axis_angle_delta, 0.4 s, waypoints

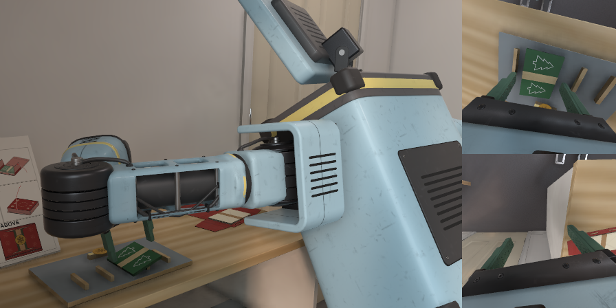R 464 -312 131, 0 -1 -100, -26 97 -1, 110. L 406 354 58, 2 -23 -97, -6 97 -23, 88. Base. Camera -446 826 450, 74 -65 -18, -66 -75 4

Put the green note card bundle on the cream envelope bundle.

right position: 0.0 0.0 0.0
left position: 0.1 -0.5 -2.2; rotation: -0.91 0.40 -0.02 2.4
base: 0.0 0.0 0.0
